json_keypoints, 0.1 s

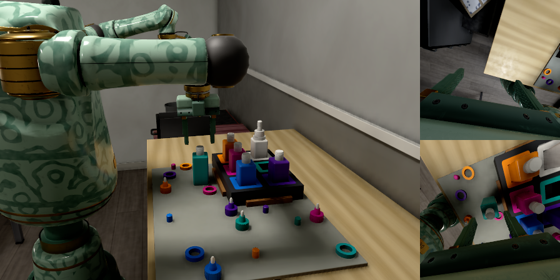R 381 9 142, 1 0 -100, 98 -18 1, 60. L 366 458 254, 1 0 -100, 0 -100 0, 110. Base. Camera 196 -868 449, 22 92 -33, 97 -24 -2
{"right": {"points": [379.5, 8.8, 261.8, 341.4, 15.9, 141.4, 420.0, 1.6, 142.2]}, "left": {"points": [365.5, 458.5, 373.8, 366.4, 393.2, 254.0, 366.4, 523.2, 253.6]}, "base": [0.0, 0.0, 0.000]}

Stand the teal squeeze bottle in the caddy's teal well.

{"right": {"points": [380.8, 7.7, 233.2, 341.1, 15.3, 113.4, 419.6, 0.3, 113.0]}, "left": {"points": [365.6, 458.4, 373.7, 366.5, 393.1, 253.9, 366.5, 523.1, 253.6]}}
